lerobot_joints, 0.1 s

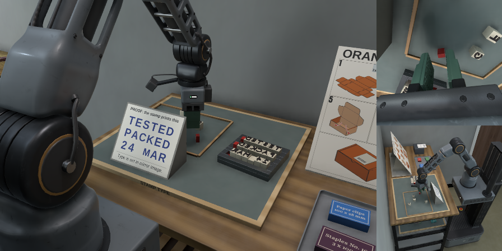R joints -4 32 105 0 44 59, 511 30 76, -1 0 -100, 82 57 -1, 23. Torso joints 513. Base. Camera -141 -353 469, 75 45 -47, 52 -86 0
{"j1.pos": -3.8, "j2.pos": 32.1, "j3.pos": 104.6, "j4.pos": 0.0, "j5.pos": 43.8, "j6.pos": 59.4, "grip.pos": 25, "t1.pos": 513.2, "forward.pos": 0.0, "left.pos": 0.0, "turn_left.pos": 0.0}

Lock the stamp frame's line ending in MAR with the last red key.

{"j1.pos": -3.8, "j2.pos": 32.4, "j3.pos": 104.5, "j4.pos": 0.0, "j5.pos": 43.5, "j6.pos": 59.5, "grip.pos": 25, "t1.pos": 513.2, "forward.pos": 0.0, "left.pos": 0.0, "turn_left.pos": 0.0}
